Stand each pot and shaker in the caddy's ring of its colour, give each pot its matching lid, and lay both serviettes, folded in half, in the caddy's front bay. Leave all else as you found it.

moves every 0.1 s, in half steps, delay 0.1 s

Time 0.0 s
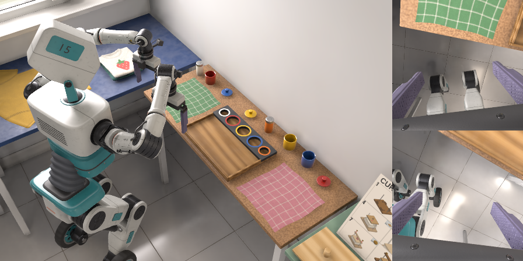C546 R470818571500600500579500439128e456770500 L441832649500600500579500439128e369776666

hold
B500500498
B501500492
B501500485
B501500477
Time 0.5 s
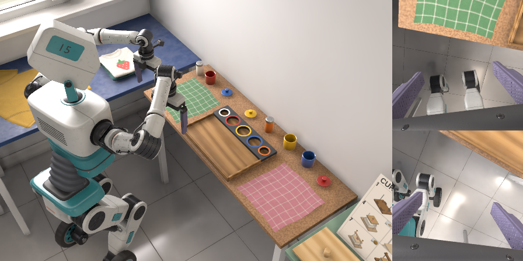C546 R470818569500600500578500437128e454770498 L443832647500600500578500437128e372776666

R500500498 B502500469
B503500462
L502500498 B503500455
B503500449
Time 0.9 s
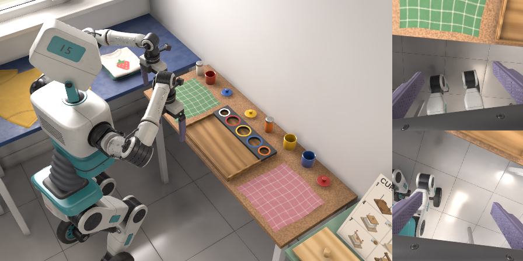C546 R469818557500600500570500429128e445770488 L452832638500600500570500429128e383776665

R500500498 B504500444
B504500438
B504499433
B505499429
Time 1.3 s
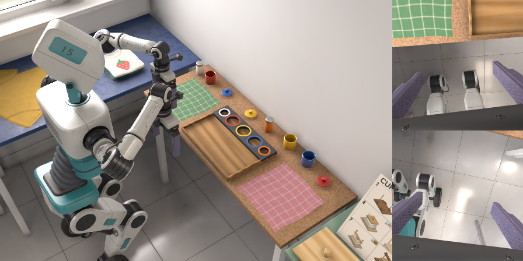C546 R465818537500600500555500417128e429770474 L463832620500600500556500417128e401776660

B505500426
R500500500 B505500423
L500500500 B505500421
B505499420
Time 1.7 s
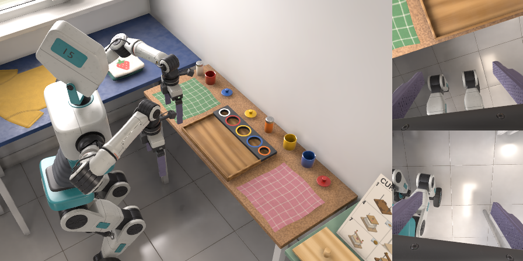C546 R454818515500600500534500406128e404770463 L473832596500600500534500406128e422776650

B505499419
B505500419
B505500420
B505500422
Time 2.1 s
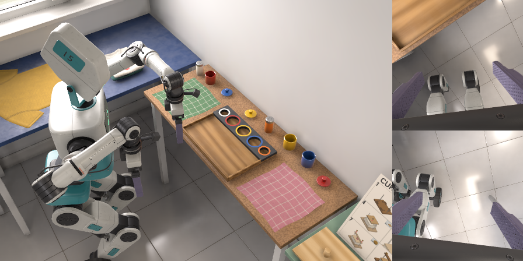C546 R438818495500600500510500400128e377770457 L476832569500600500510500400128e440776633

B505500424
B505500427
B505499430
B505499435
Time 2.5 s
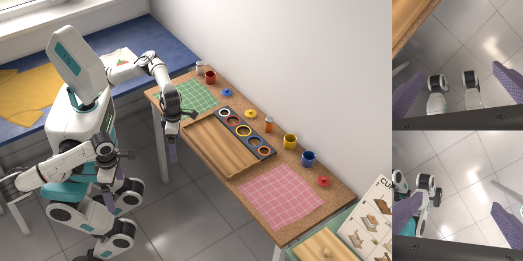C546 R420818481500600500487500401128e351770457 L473832544500600500487500401128e453776615

B504500440
B503500446
B503500451
B503500458
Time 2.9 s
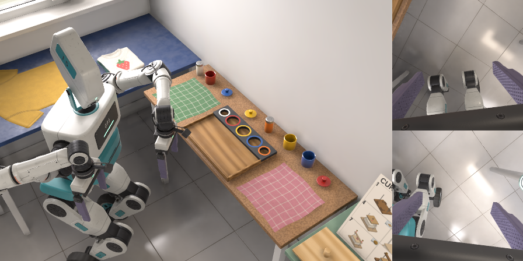C546 R404818473500600500470500405128e332770462 L467832526500600500470500405128e459776600

R502500500 B502500465
L500500502 B502500472
B502500479
B501500487
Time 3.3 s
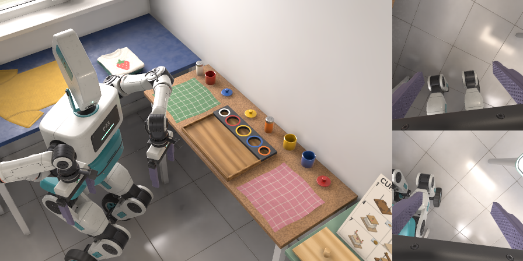C546 R395818470500600500461500408128e323770466 L463832517500600500461500408128e462776592

R502500502 L502500502
B505500499
B516500500
B528500500
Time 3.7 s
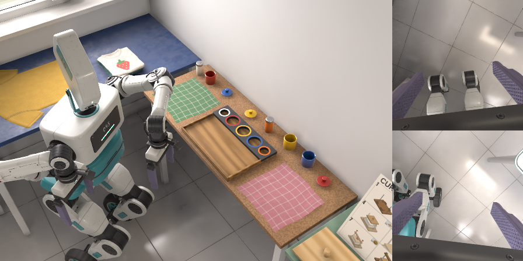C546 R396818469500600500460500408128e324770465 L465831516500600500460500408128e465776590

B539500500
B548500500
B555500500
B560500501
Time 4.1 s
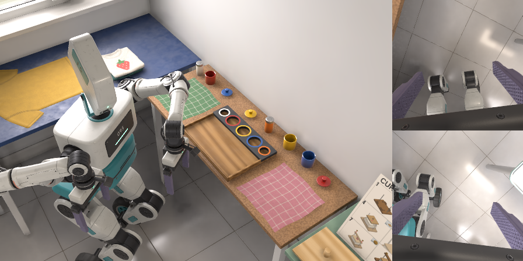C546 R416818461500600500461500408128e343770457 L484832507500600500461500408128e484776582

B563500501
B563500500
B560500500
B555500500
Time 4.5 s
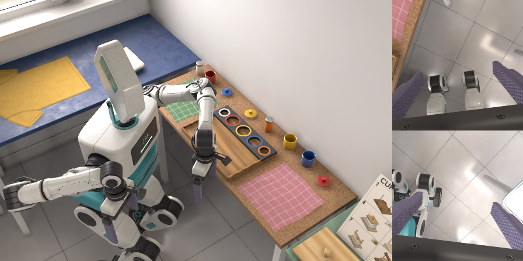C546 R442819450500600500461500408128e369770446 L510832496500600500461500408128e509776571

B549500500
B540500500
B530500500
B519500500
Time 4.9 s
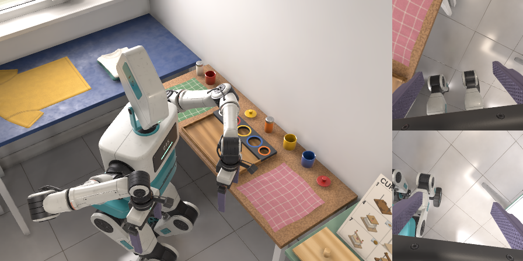C546 R459819442499600500461500408128e386770438 L527832489500600500461500408128e526776563

B507500501
B501500506
B500500514
B502500524
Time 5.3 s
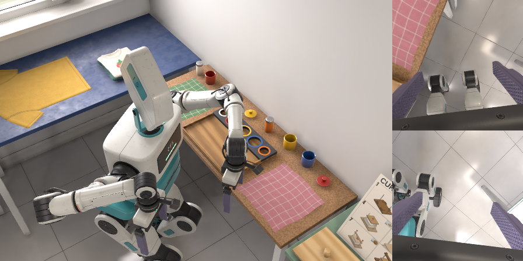C546 R462818442500600500463500407128e390770437 L530832490500600500463500407128e528776565

B504500534
R502500500 B505500543
L500500502 B505500551
B506500558
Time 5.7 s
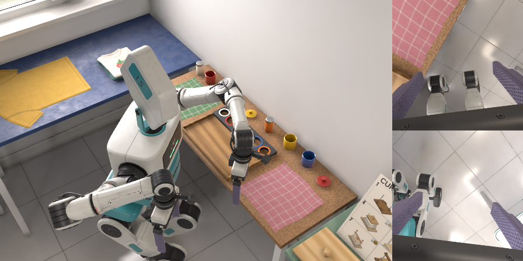C546 R478818446500600500475500403128e407770431 L538832502500600500475500403128e527776576

R500500502 B506501565
L502500502 B507501570
B507500574
B507500576
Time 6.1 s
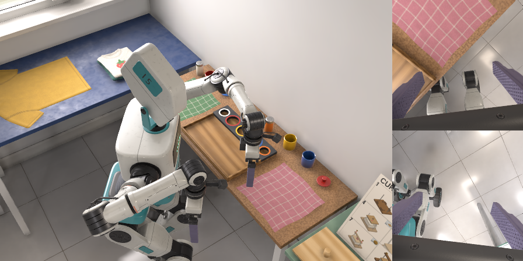C546 R502818456500600500496500400128e436770427 L549832525500600500496500400128e522776594

R500500500 B507501577
B507501578
B507500577
B507500574
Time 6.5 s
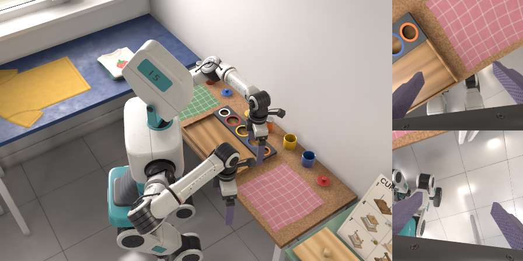C546 R525818474500600500520500402128e468769429 L555832551500600500520500402128e512776612

B507500570
B506501565
B505501559
B505500552
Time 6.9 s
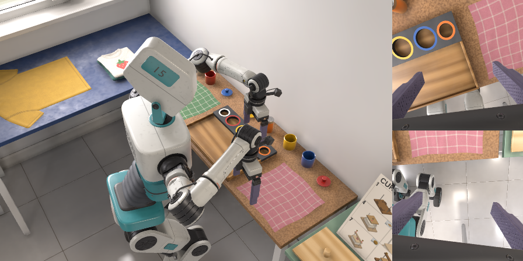C546 R542818493500600499540500408128e495769437 L555832575500600500540500408128e500776625

L500500498 B504500544
B503500535
R500500498 B503500526
B502500516
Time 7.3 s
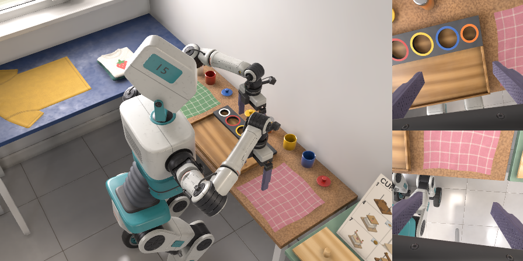C546 R549818504500600499550500413128e509770444 L552832587500600500550500413128e493776631

R500500498 L502500498 B501500507
hold
hold
hold
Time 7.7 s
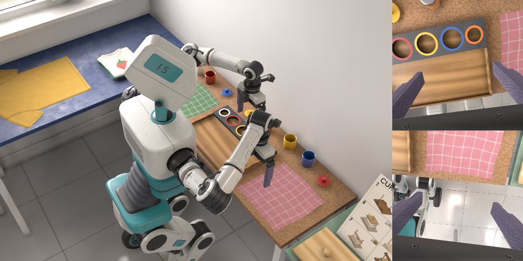C546 R549818505500600500551500414128e510770445 L552832588500600500551500414128e492776632

hold
R516518512511496495460 L491504523502500498460
R535536522523492487460 L484508546502498498460
R546546529528490482460 L480512563501498496460
R548550532532490482500e525600461 L476514569503498496500
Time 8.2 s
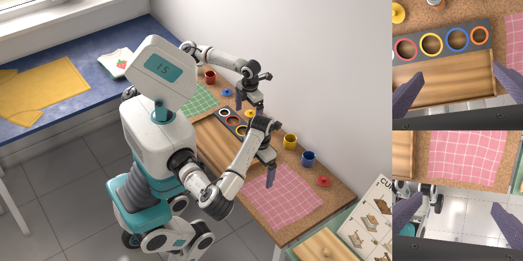C546 R555824508506599511554506416128e514782438 L550833595502600501552500414128e488776641

R553552540532490482500e522598469 L471514576503496496500
R563554553528490480500e522572483 L469514587505496495471
R564548557522492483500e524544497 L467516591505498495500
R548532542511498489500e535534508 L476512567504498498500
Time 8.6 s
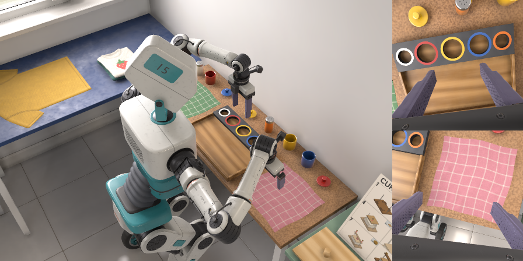C546 R567835518517592534563516424128e520798435 L544836613506600504553500415082e477777656

R532518528501502494460e551538518 L485508542502498500500
R527514521498502498480e568566528 L488506534502498500500
R525514521498502500500e590610545 L486506536502498498500
R525512523496504499500e584602558 L488506534
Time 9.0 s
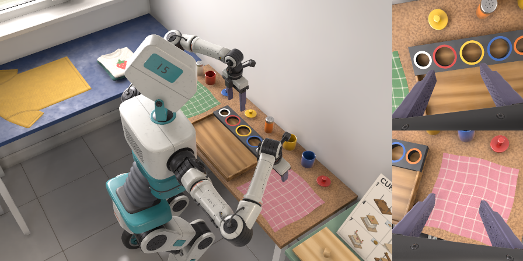C546 R575840525520591536563516424083e535815441 L540838623508600505555500416082e471778662

R532514532 L485508544504500498500
R551522552494504497500e572548578 L475514574505498495500
R565530568492504497500e571528588 L466518595503496494500
R570530574490504497500e561514583 L462518601503496494500
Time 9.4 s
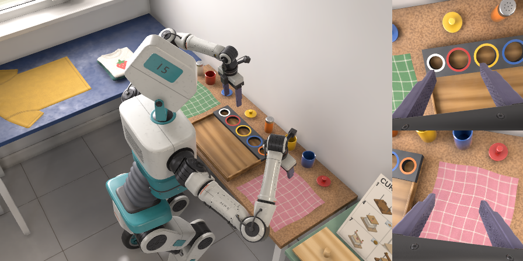C546 R584844534522592532561512422083e551826458 L536841637512599508556500417082e461781671

R572532574491506495500e550502580 L462518601505496495500
R573534571493506495500e542502579 L464518601505496495500
R571532572493504495500e536494576 L464518601505496493500
R571530572493504495500e530492575 L462518601507496493500
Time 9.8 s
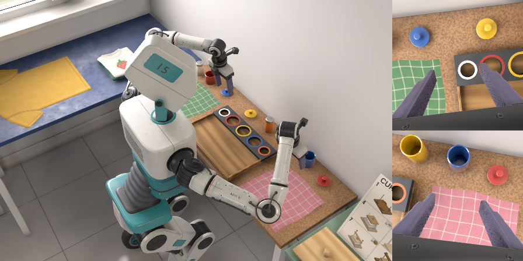C546 R600851551525594525559506419083e562826476 L528845660516598511558500419082e445787679

R566528564493504495500e523496572 L462518601507496493500
R551524550496504497500 L464518601505496495500
R532514532 L464518601505496495500
R516506512500502498500 L464516601505496493500e442526507
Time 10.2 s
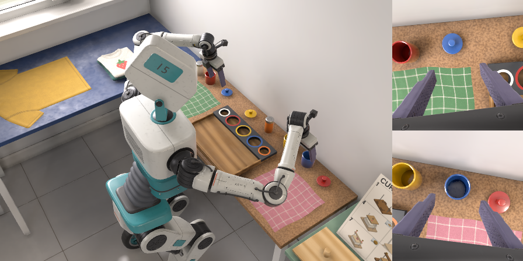C546 R613857563527594519557500418083e566826490 L520849683521597516560500420082e431795683

R506502501 L462518601505496493500e446526505
L464516601507496493500e450526502
L469520589505498493500e462522501
L479526559503498496500
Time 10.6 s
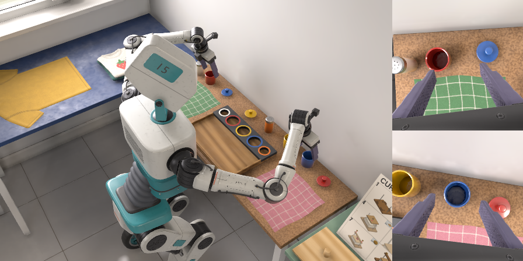C546 R614857564528594519556500417083e566826490 L512853705526595520562500422082e420800684

L488526532
L495514511
hold
hold
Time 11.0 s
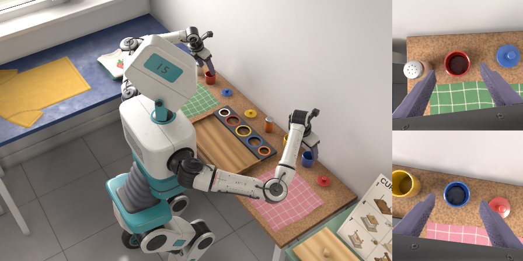C546 R614857564528594519556500417083e566826490 L510857711527594521563499422082e418802684

hold
R505520505
R511542511500498500500
R514556514
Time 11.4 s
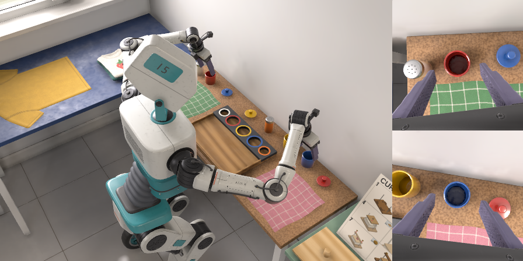C546 R615860565528594519556500417083e566827490 L510857711527594521563500422082e418802684

R514556512
R513546510
R511534509
R506518503
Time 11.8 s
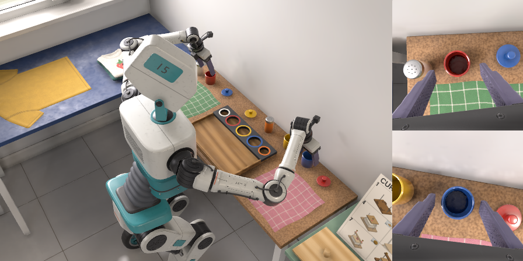C546 R618871567528594519557500418083e565831492 L510857711527594521563500422082e418802684

hold
hold
hold
R500500500500500498460
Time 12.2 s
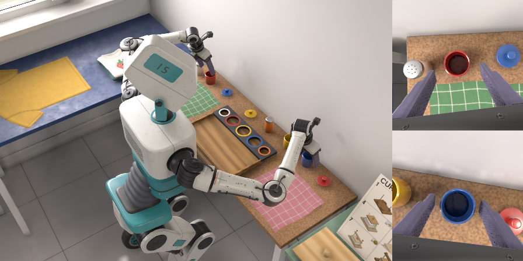C546 R619873567528594519557500418083e565831492 L510857711527594521563500422082e418802684

R500500500500500498460
R500500500500500500460
hold
hold
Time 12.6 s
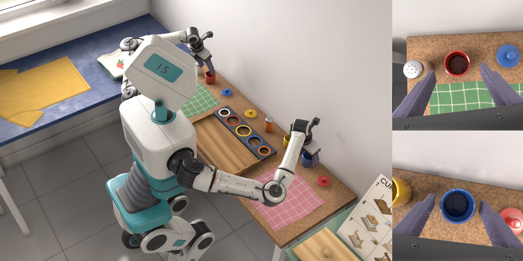C546 R619873567528594519557500418079e565831491 L510857711527594521563500422082e418802684

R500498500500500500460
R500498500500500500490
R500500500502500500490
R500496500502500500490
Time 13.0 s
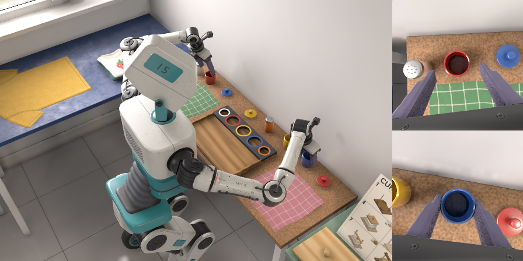C546 R619873568528594519557500418057e565831491 L510857711527594521563500422082e418802684

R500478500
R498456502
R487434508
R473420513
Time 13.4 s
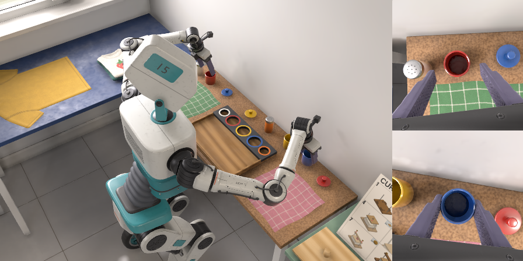C546 R618866568528594520557500418058e566828492 L510857711527594521563500422082e418802684

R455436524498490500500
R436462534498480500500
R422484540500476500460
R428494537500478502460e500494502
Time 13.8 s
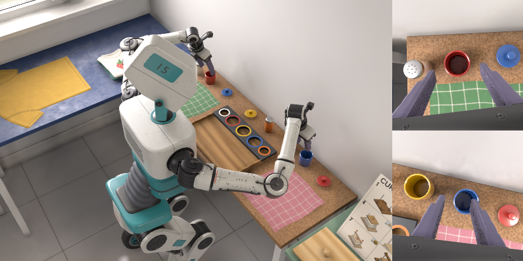C546 R607854574527594522565499424047e567824495 L510857711527594521563500422082e418802684

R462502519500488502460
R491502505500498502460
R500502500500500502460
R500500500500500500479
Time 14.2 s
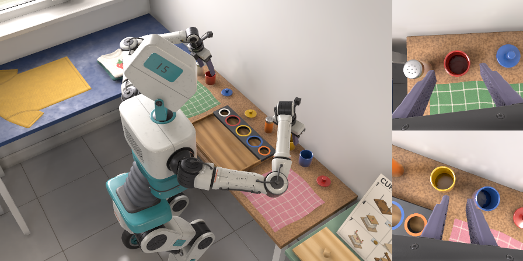C546 R599854578525594524570500429011e567823496 L510857711527594521563500422082e418802684

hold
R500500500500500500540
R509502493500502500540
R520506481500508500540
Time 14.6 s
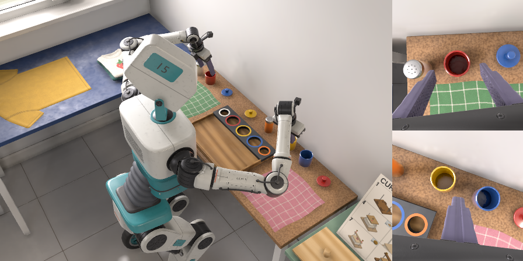C546 R599854578525594524570500429000e567823495 L510857711527594521563500422082e418802684

R536510465500514500540
R548512452500518500540
R547512454500518500540
R534510467500514500540
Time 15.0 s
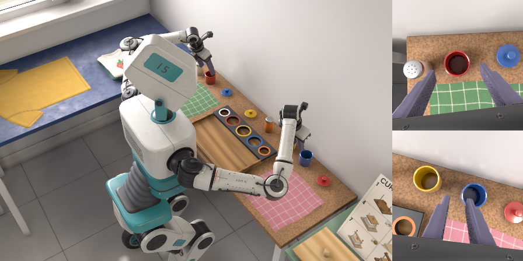C546 R608856569527594521562500421051e566824490 L510857711527594521563500422082e418802684

R520504481500508500523
hold
R502500498
hold
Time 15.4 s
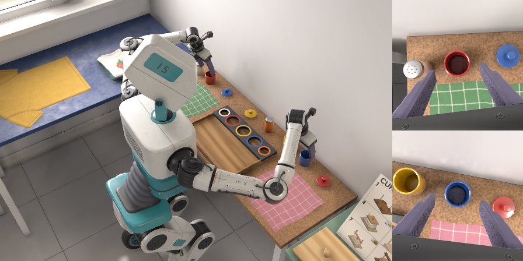C546 R612857566528594520558500418082e566824489 L510857711527594521563500422082e418802684

hold
R502514504
R509534509
R515550510
R518558512
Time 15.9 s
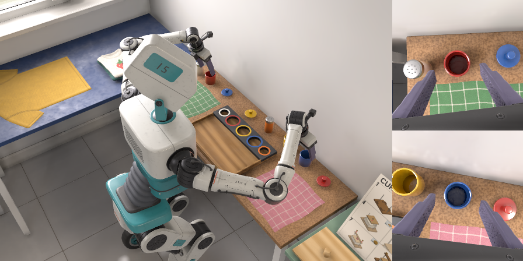C546 R613862567528594520558500418082e566826489 L510857711527594521563500422082e418802684

R516552512
R511538509
R507522505498500500500
R502510502
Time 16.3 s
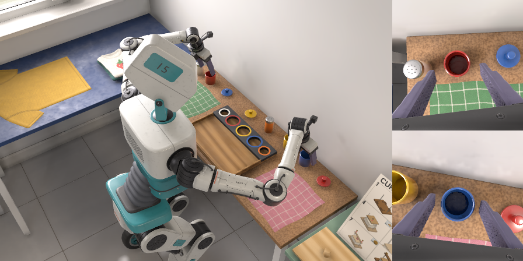C546 R616872569528594520558500418082e565829491 L510857711527594521563500422082e418802684

hold
hold
R500498500502500500460
R500498500500500500460
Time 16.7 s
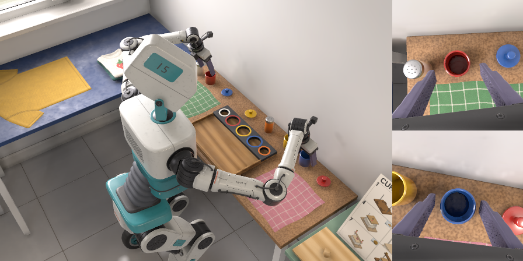C546 R616873569528594519558500418082e565829491 L510857711527594521563500422082e418802684

R500500500500500500460
hold
hold
R500500500500500500460
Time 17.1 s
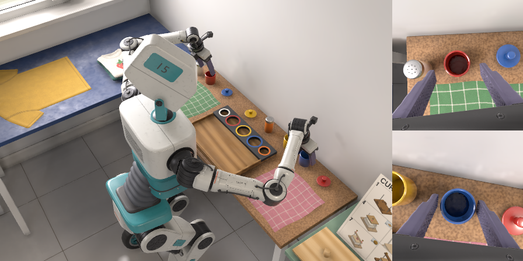C546 R616873569528594519558500418057e565829491 L510857711527594521563500422082e418802684

R500500500500500500490
R500484500500500500490
R500460500500500500490
R489434505
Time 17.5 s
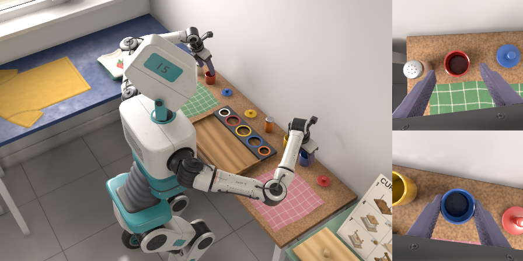C546 R616870569528594519558500418056e566828491 L510857711527594521563500422082e418802684

R471418514
R451428526500492500500
R432458537500478500500
R415482545500472500500
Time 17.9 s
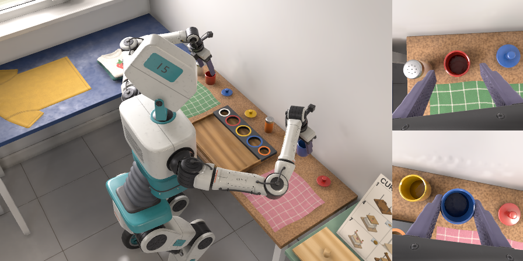C546 R608855573527594521562500421056e567822495 L510857711527594521563500422082e418802684

R407494548500472500500e501512522
R403498548500472502500
R402500551500472502500e502492530
R400500551498474502500e503480528
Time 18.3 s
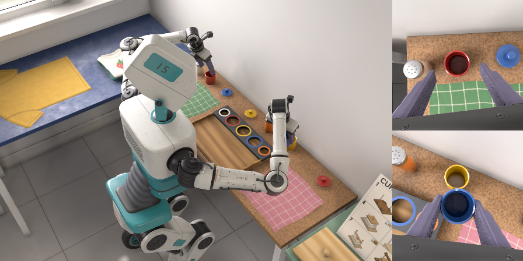C546 R588854584522594526577500436056e567823500 L510857711527594521563500422082e418801684

R402502551500474500500
R411510545500476502500
R426520537500478502500
R451534524500486500500
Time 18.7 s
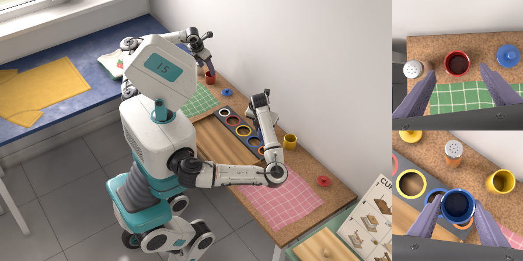C546 R567855595517594529588499452056e567822508 L510857711527594521563500422082e418802684

R477544511500494500500
R491534505
R498514500
hold
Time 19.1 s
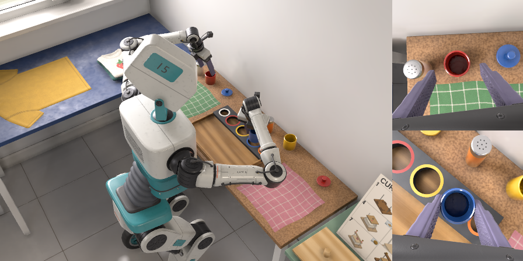C546 R562863598515594530590499456056e567826509 L510857711527594521563500422082e418802684

hold
R502500500 L500504500
R502510502 L507522505
R502522502502500502500 L511542511
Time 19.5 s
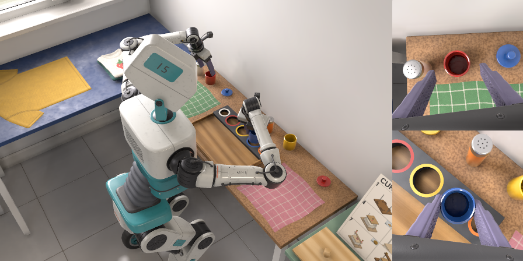C546 R562864598515594530590500456056e567826508 L511859711527594521563500422082e419802684

R502524502 L516554514
R500522500 L518556514
R498520500 L513548510
R500520498 L509534507
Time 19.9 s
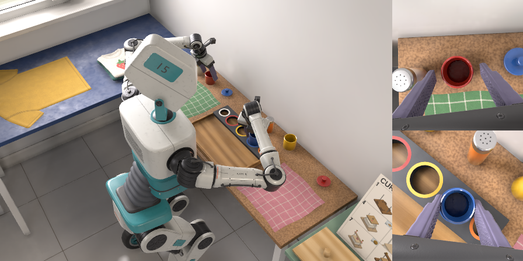C546 R562868598515594532590500456056e567829507 L514871714526594521563500422082e422804685

R502522498 L507518505
hold
hold
hold
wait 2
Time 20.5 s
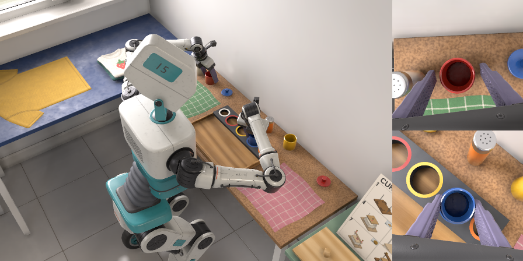C546 R562868598516593533590500457056e567829506 L514873715527594521563500422082e423805685

L504502501
hold
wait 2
R500508500
R500498498
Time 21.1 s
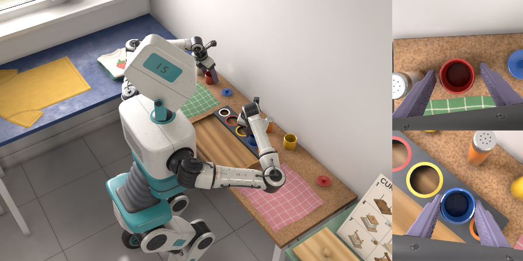C546 R562868598516593532590500457056e567829506 L515873715527594521563500422082e423805685

R500496498
hold
R500496500
hold
